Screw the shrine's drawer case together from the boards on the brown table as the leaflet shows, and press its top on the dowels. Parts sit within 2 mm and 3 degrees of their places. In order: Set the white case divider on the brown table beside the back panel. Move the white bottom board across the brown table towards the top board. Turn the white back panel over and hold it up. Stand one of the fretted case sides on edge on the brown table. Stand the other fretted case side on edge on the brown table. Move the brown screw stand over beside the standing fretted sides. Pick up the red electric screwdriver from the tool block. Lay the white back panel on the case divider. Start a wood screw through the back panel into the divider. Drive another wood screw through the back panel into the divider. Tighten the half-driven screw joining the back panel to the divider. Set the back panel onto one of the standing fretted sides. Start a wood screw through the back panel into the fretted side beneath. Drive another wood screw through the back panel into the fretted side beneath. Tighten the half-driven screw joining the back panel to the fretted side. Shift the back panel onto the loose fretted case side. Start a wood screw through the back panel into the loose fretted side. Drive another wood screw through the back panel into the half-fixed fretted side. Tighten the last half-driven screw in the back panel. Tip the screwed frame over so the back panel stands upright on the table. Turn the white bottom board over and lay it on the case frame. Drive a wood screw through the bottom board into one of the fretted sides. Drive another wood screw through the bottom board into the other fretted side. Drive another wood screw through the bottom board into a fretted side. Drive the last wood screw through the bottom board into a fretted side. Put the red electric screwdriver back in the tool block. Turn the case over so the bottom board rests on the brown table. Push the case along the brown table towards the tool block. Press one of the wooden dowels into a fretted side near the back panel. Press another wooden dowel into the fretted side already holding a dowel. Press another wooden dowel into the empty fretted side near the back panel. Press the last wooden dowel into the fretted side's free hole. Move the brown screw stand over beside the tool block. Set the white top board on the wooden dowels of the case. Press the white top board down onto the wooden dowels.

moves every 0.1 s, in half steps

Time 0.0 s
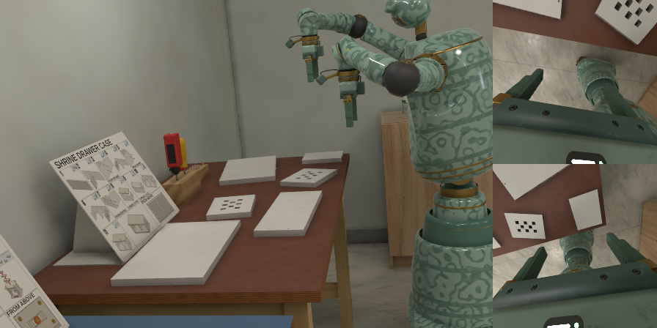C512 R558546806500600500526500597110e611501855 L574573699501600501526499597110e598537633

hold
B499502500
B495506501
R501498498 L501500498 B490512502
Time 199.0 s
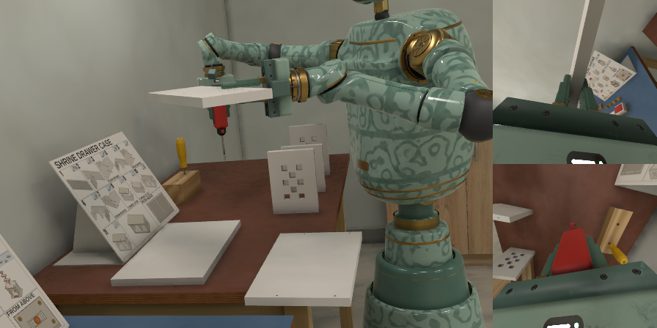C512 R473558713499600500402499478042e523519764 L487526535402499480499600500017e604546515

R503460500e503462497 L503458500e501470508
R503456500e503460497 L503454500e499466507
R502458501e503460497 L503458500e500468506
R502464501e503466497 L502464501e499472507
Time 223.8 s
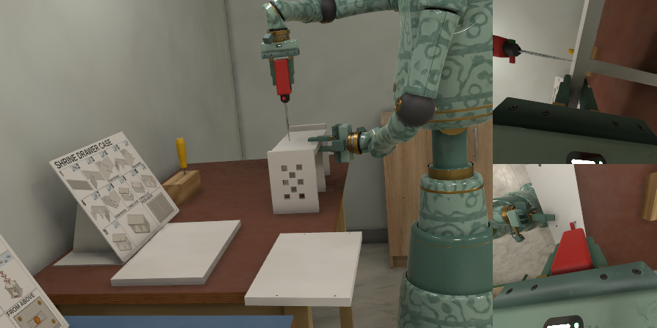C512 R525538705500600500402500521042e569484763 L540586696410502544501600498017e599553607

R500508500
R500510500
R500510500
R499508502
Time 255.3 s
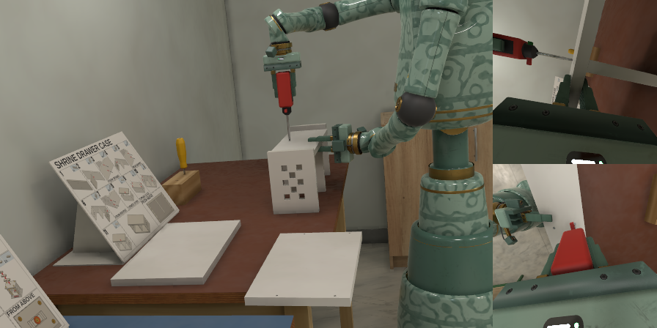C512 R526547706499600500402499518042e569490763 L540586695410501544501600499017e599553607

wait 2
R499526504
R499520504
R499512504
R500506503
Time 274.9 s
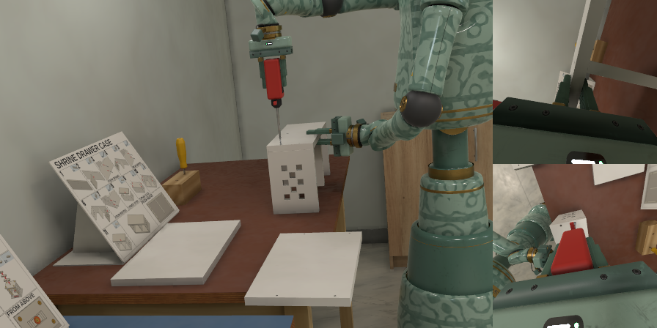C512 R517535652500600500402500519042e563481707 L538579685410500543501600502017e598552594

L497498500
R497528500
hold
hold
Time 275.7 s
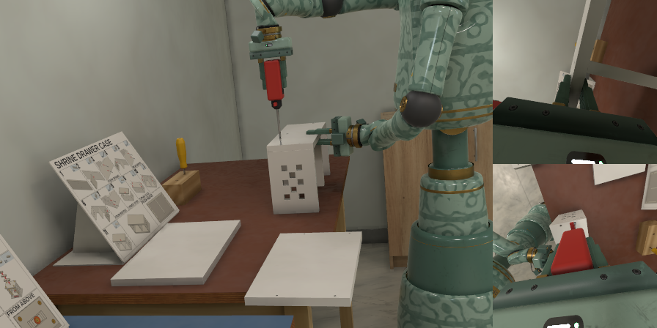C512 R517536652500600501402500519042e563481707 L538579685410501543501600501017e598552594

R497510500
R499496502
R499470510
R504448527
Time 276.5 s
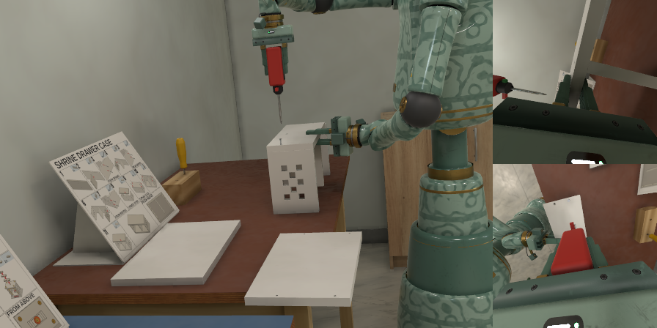C512 R520527673499600500402499519042e560477730 L538579685409501542501600501017e599552594

R524498626 L500496500
R526498624
R524498626
R524498626
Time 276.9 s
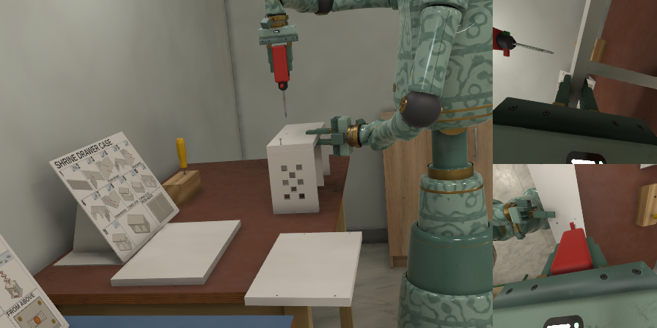C512 R525527696499600500402499519042e565477756 L538579685409501543501600501017e599552594

R524498626
R524498626
R523498627501502498500
R523498627
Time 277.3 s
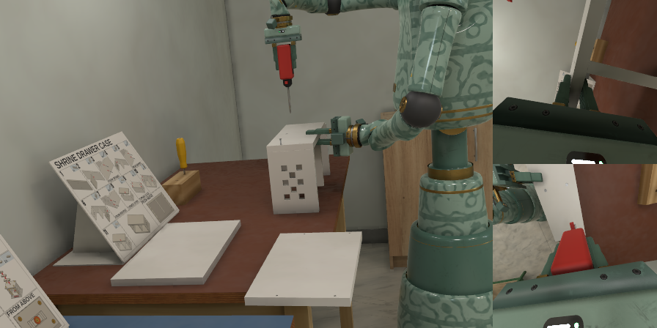C512 R530527726500600500402500520042e577478777 L538579685409501542501600501017e599552594

R524496626
R524496626
R524496626
R524498626
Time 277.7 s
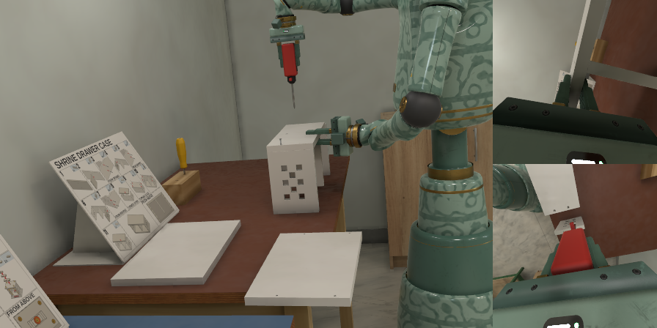C512 R535527752500600500402500520042e593479792 L538579685409501543501600501017e599552594

R523502624
R522508619
R520532603
R515560584
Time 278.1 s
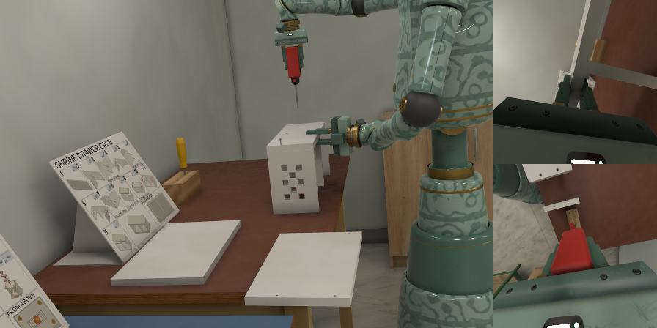C512 R539533776500600500402500520042e606481800 L538579685410501543501600501017e599552594

R514588567
R513604556
R513612550
R510610547
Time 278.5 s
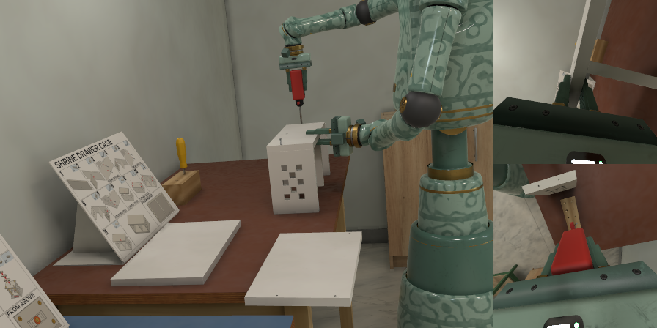C512 R541552787500600500402500520042e612489801 L538579685410501543501600501017e599552594

R507602538
R506588526
R504562514
R500534503
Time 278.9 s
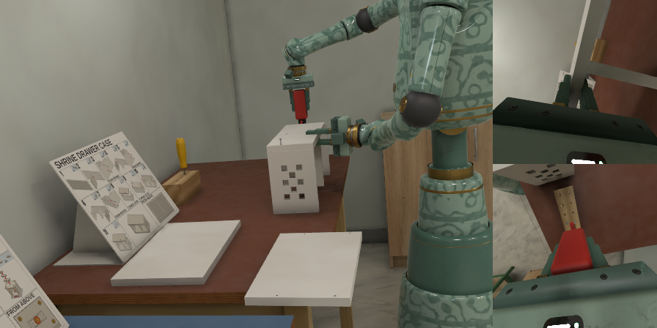C512 R542571793500600500402500521042e612496800 L538579685409501542501600501017e599552594

R500512497
hold
R501498498
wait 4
R500496497
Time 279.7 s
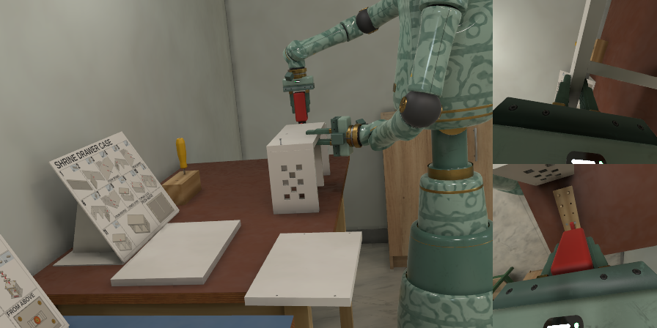C512 R542573793500600500402500521042e612497800 L538579685410501543501600501017e599552594

hold
hold
hold
R501506498
R502514501
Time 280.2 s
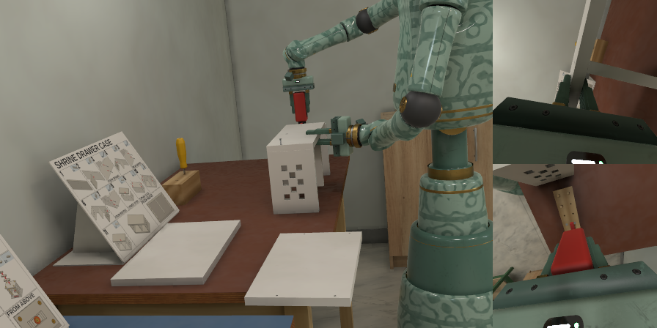C512 R542573793500600500402500521042e611497800 L538579685410501543501600501017e599552594

R502516501
R502514501
R501508498
hold
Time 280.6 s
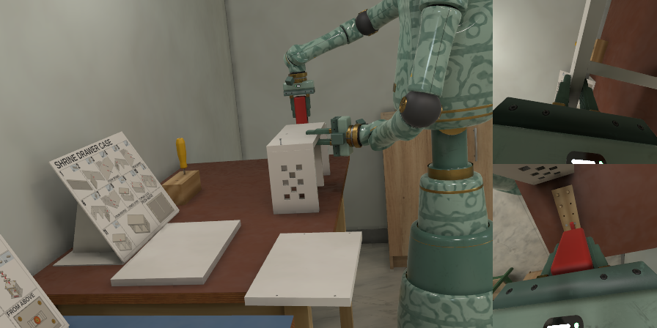C512 R542577793500600500402500521042e611499799 L538579685409501543501600501017e599552594

hold
hold
R500500500
R500502500
R501504498
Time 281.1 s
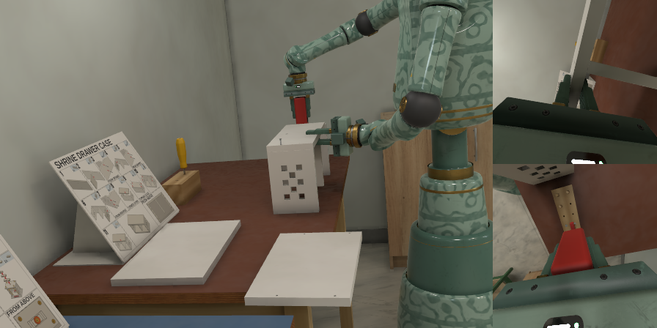C512 R542578793500600500402500521042e611499799 L538579685409501543501600501017e599552594

R501504498
R501504498
hold
hold
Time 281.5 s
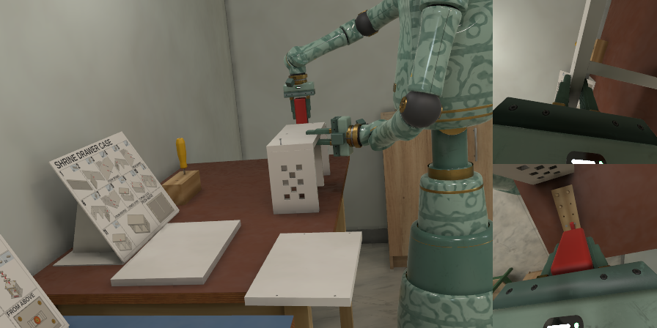C512 R542578793500600500402500521042e611499799 L538579685410501543501600501017e599552594

R500502500
hold
hold
hold
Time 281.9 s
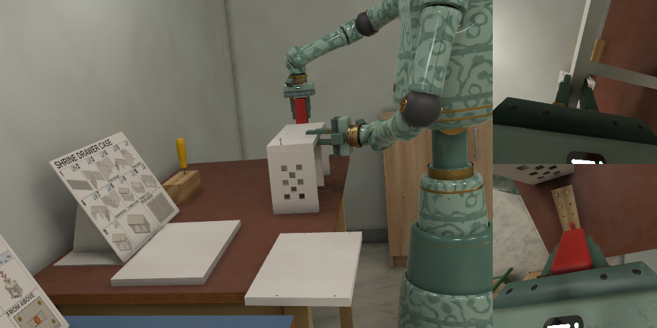C512 R542578793500600500402500521042e611499799 L538579685410501543501600501017e599552594

hold
R501490498
R501472498
R498442499
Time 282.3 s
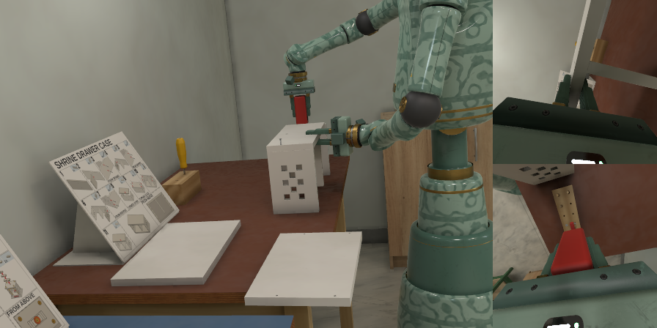C512 R542575793500600500402500521042e611498799 L538579685409501542501600501017e599552594

R500420497 L501496498
R499402492
R497392482
R498382472
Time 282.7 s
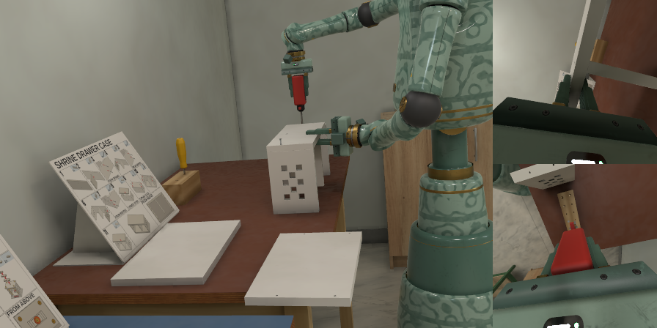C512 R542554791499600500402499521042e614491801 L538579685410501543501600501017e599552594

R496376465
R495372462
R495372459
R495372459
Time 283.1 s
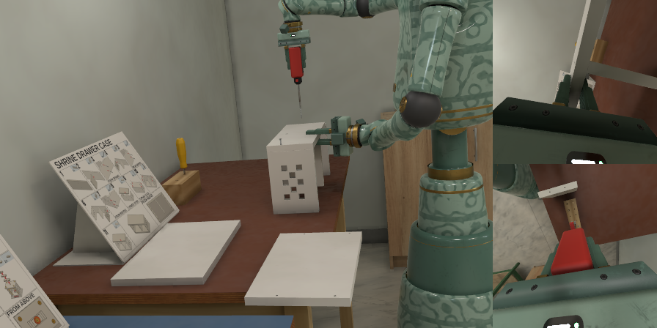C512 R542532784499600500402499520042e612483802 L538579685410501543501600501017e599552594

R495372459
R495384451
R495402438
R492434414
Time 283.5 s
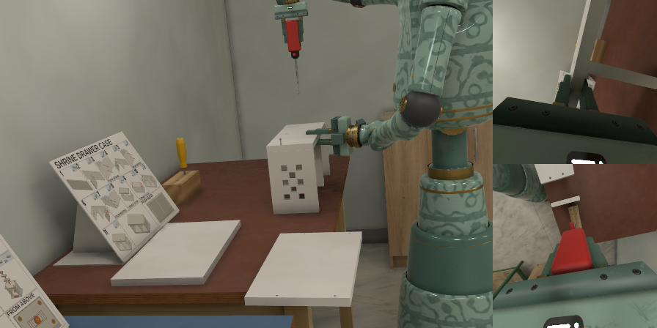C512 R541506772500600500402499520042e606473799 L538579685410501543501600501017e599552594

R488464390 L500498500
R488484375
R488492369
R488496369
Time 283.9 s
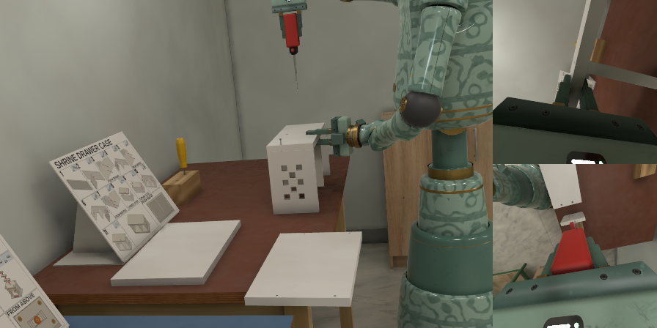C512 R538504749500600501402500520042e594467792 L538579685410501543501600501017e599552594

R488498369
R488496366
R488496366499500502500
R489496368
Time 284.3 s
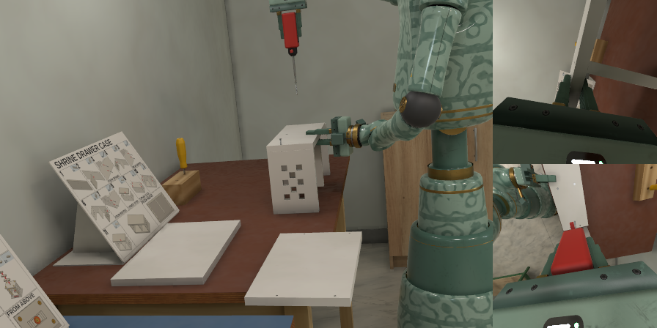C512 R536504722500600501402500520042e580463777 L538579685410501543501600501017e599552594

R488496369
R488496369
R488498366
R488498366
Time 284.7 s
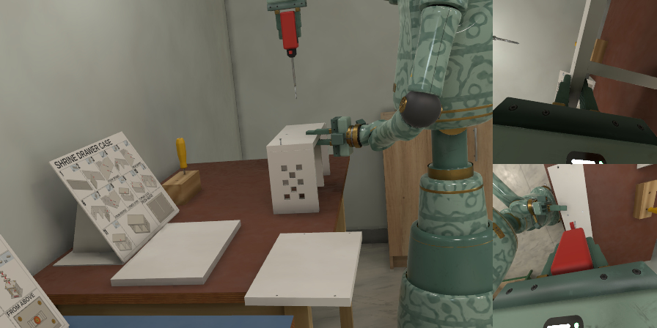C512 R533504691501600501402500520042e568459757 L538579685410501543501600501017e599552594

R488496369
R488496369e476506383
R488502372e484512379
R489524386e493520391
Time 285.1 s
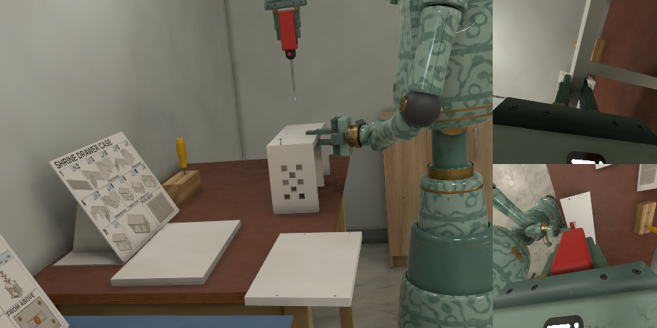C512 R531505664501600501402501520042e563459731 L538579685410501543501600501017e599552594

R492548407
R494576432 L500496500
R496592455
R496580473 L500496500
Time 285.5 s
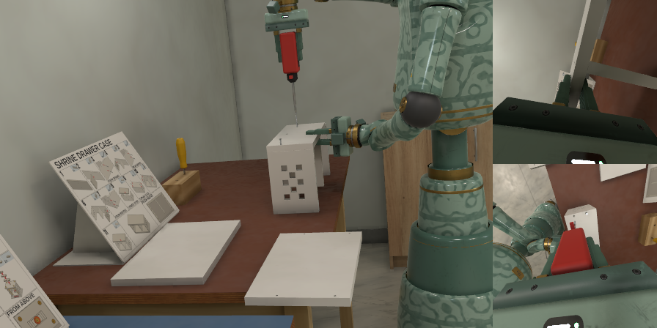C512 R530521651501600501402500520042e562468716 L538579685410501543501600501017e599552594

R497554485
R498524493
hold
hold
L500496500
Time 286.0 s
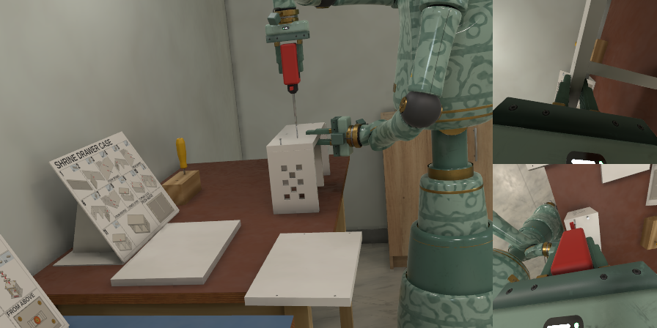C512 R529526650500600500402500520042e562473714 L538579685410501543501600501017e599552594

hold
hold
R502498501
hold
hold
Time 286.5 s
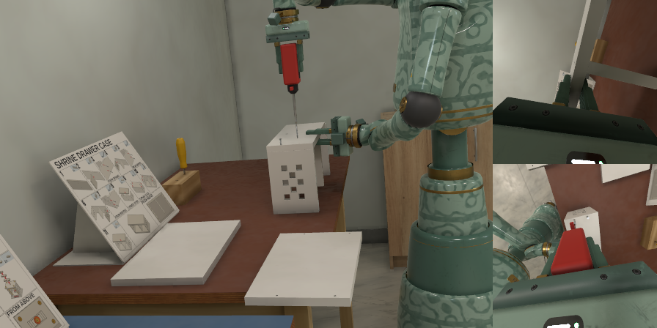C512 R529526650500600500402500520042e562473715 L538579685410501543501600501017e599552594

hold
R501500498
R501506498
R501508498
R501510498
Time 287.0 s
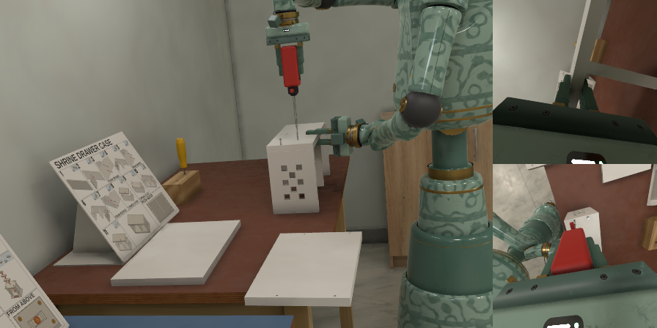C512 R529528650500600500402500520042e562474714 L538579685410501543501600501017e599552594

R503508497
R503508497
R501508498
R500510500
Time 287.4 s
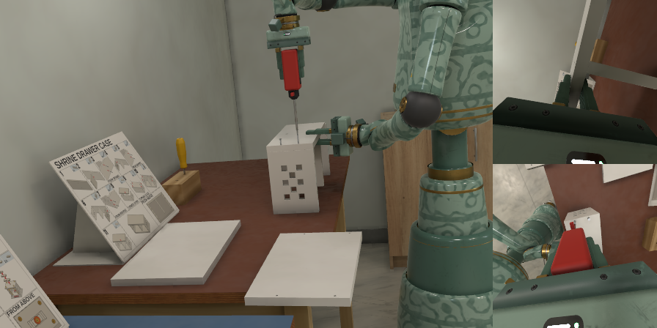C512 R529530649500600500402500520042e562476714 L538579685410501543501600501017e599552594

R502508501
R502508501
R500508500
R500508500
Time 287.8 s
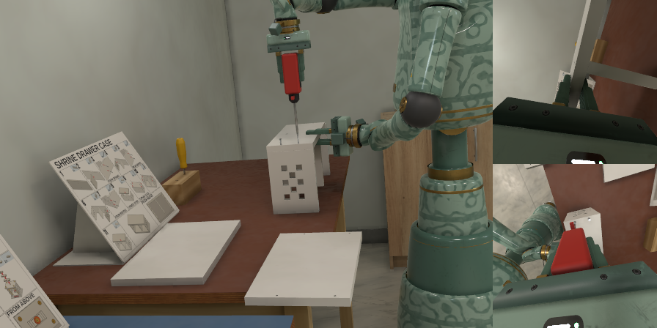C512 R529533649500600500402500520042e561477714 L538579685410501543501600501017e599552594

R501508498
R501508498
R501508498
R502508501
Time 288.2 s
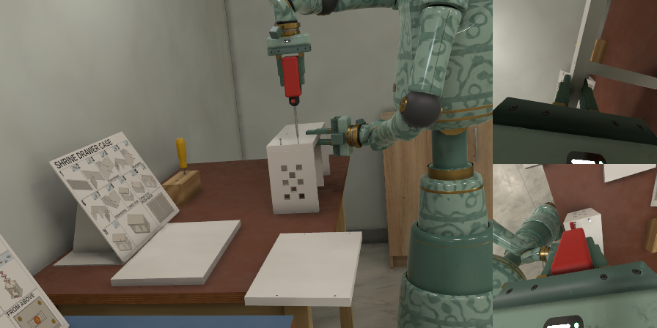C512 R529535649500600500402500520042e562479714 L538579685410501543501600501017e599552594

R500498500
R500496500
hold
hold
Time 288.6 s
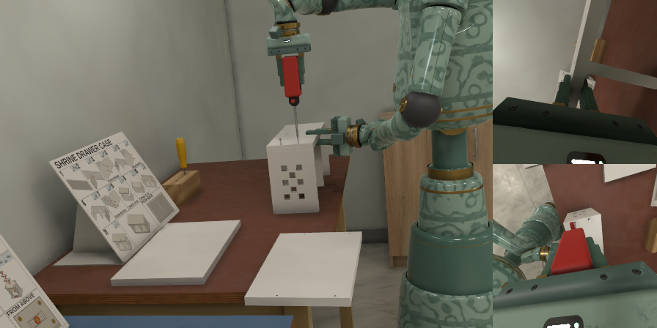C512 R529534649500600500402500520042e562479714 L538579685409501543501600501017e599552594

hold
hold
hold
R502502501
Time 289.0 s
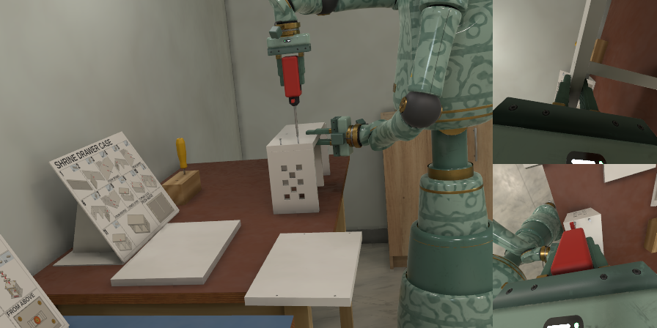C512 R529534649500600500402500520042e562479714 L538579685410501543501600501017e599552594

R503510503
R503514503
R503520503
R502526504
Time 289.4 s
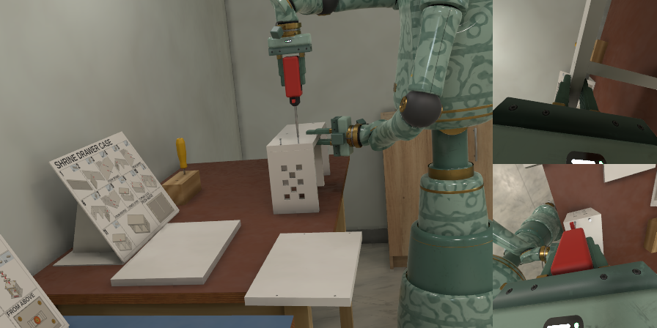C512 R530535650499600500402499520042e561479715 L538579685410500543501600502017e598552594

R502528504
hold
R500530503 L498498499
hold
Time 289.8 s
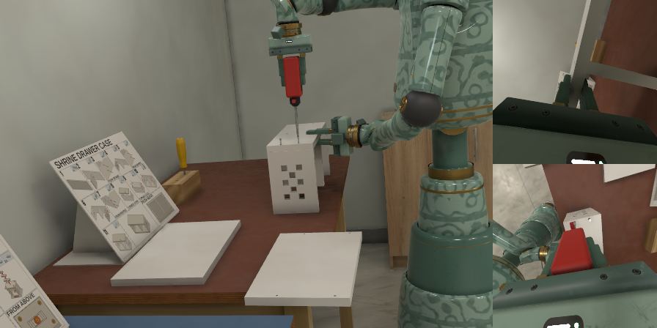C512 R530535650499600500402499520042e561479715 L538579685410500543501600501017e598552594

hold
hold
R499530502
hold
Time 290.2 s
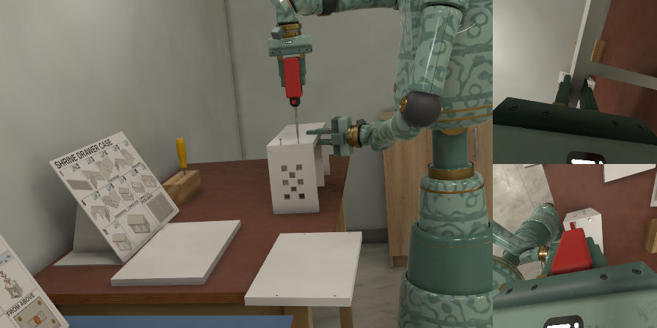C512 R530535650499600500402499520042e561479715 L538579685410501543501600501017e598552594

R502530501
hold
hold
hold
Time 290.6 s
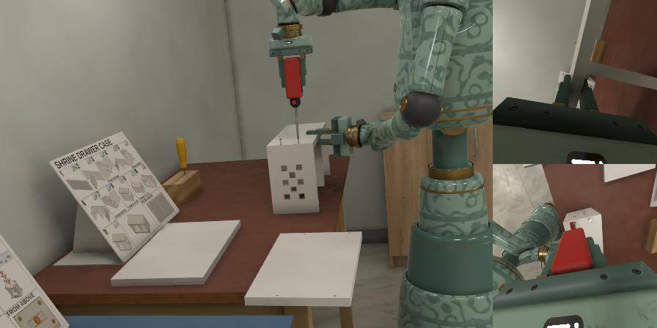C512 R530536650499600500402499520042e561479716 L538579685410501543501600501017e598552594

R499530502
hold
hold
R502530501
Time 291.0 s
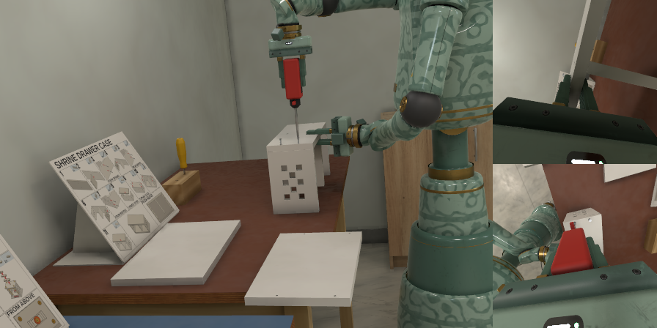C512 R530536650499600500402499520042e561480715 L538579685410500543501600501017e598552594

hold
hold
R499530502
hold
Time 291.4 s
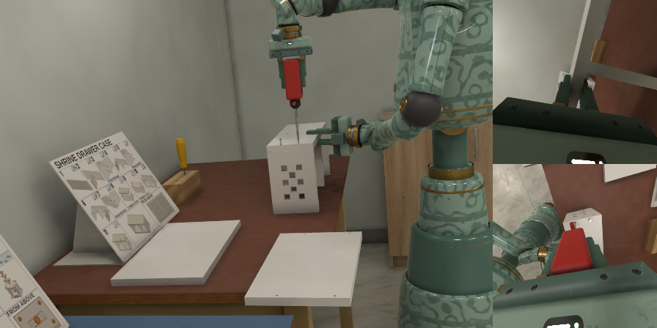C512 R530536650499600500402499520042e561480715 L538579685410500543501600501017e598552594

hold
hold
R502528501
hold
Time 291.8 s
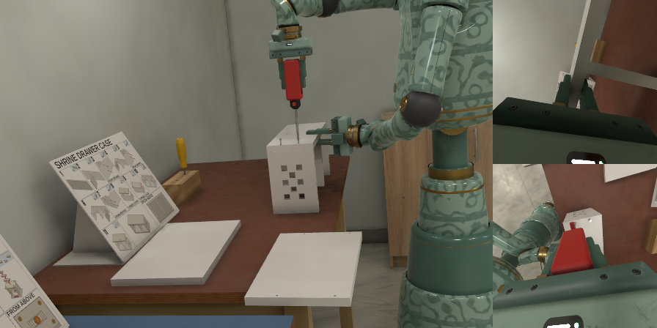C512 R530537650499600500402499519042e561480715 L538579685410500543501600501017e598552594

hold
hold
R500526503
R500528503
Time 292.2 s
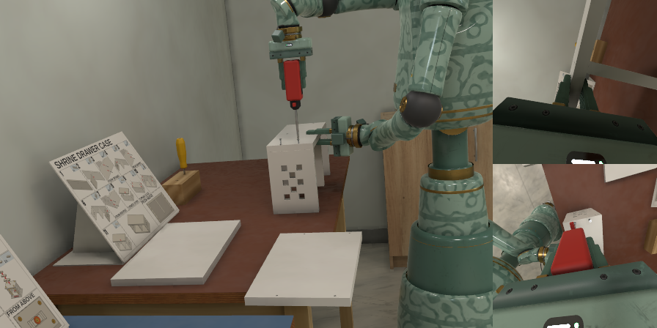C512 R530537650499600500402499519042e561480715 L538579685410501543501600501017e598552594

R500528503
R500530503
R499530504
hold
